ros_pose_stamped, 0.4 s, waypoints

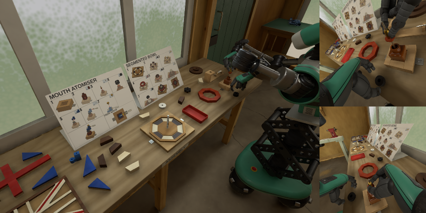R 515 56 142, -55 41 -73, 58 82 3, 0, tips 15 36 124, 16 59 125, 6 44 66, -10 42 58, -21 41 53. L 404 109 56, 0 0 -100, -65 -76 0, 54, tips 15 -13 124, 24 -81 125, 6 -81 125, -10 -41 66, -21 -39 59. Base. Camera -19 1269 789, 56 -54 -63, -69 -73 1
right_pose: {position: {x: 0.5148, y: 0.0558, z: 0.1422}, orientation: {x: -0.275, y: -0.887, z: -0.126, w: 0.348}}
right_gripper: {position: 0.0005}
right_thumb: {thumb_x: 0.0155, thumb_y: 0.0358, thumb_z: 0.1244}
right_index: {index_x: 0.0162, index_y: 0.0589, index_z: 0.1254}
right_middle: {middle_x: 0.0060, middle_y: 0.0437, middle_z: 0.0657}
right_ring: {ring_x: -0.0100, ring_y: 0.0419, ring_z: 0.0584}
right_little: {little_x: -0.0213, little_y: 0.0406, little_z: 0.0531}
left_pose: {position: {x: 0.4045, y: 0.1088, z: 0.0562}, orientation: {x: -0.939, y: 0.344, z: 0.001, w: 0.000}}
left_gripper: {position: 0.0537}
left_thumb: {thumb_x: 0.0149, thumb_y: -0.0125, thumb_z: 0.1242}
left_index: {index_x: 0.0238, index_y: -0.0813, index_z: 0.1254}
left_middle: {middle_x: 0.0060, middle_y: -0.0811, middle_z: 0.1251}
left_ring: {ring_x: -0.0100, ring_y: -0.0407, ring_z: 0.0662}
left_little: {little_x: -0.0209, little_y: -0.0392, little_z: 0.0593}
base: {forward: 0.0000, left: 0.0000, turn_left: 0.000}

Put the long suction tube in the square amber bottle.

right_pose: {position: {x: 0.5139, y: 0.0559, z: 0.1092}, orientation: {x: -0.275, y: -0.887, z: -0.126, w: 0.347}}
right_gripper: {position: 0.0000}
right_thumb: {thumb_x: 0.0163, thumb_y: 0.0399, thumb_z: 0.1232}
right_index: {index_x: 0.0167, index_y: 0.0547, index_z: 0.1242}
right_middle: {middle_x: 0.0059, middle_y: 0.0437, middle_z: 0.0658}
right_ring: {ring_x: -0.0101, ring_y: 0.0419, ring_z: 0.0583}
right_little: {little_x: -0.0209, little_y: 0.0406, little_z: 0.0533}
left_gripper: {position: 0.0539}
left_thumb: {thumb_x: 0.0151, thumb_y: -0.0125, thumb_z: 0.1239}
left_index: {index_x: 0.0238, index_y: -0.0818, index_z: 0.1251}
left_middle: {middle_x: 0.0060, middle_y: -0.0805, middle_z: 0.1252}
left_ring: {ring_x: -0.0103, ring_y: -0.0401, ring_z: 0.0654}
left_little: {little_x: -0.0208, little_y: -0.0392, little_z: 0.0588}
base: {forward: 0.0000, left: -0.0001, turn_left: 0.000}
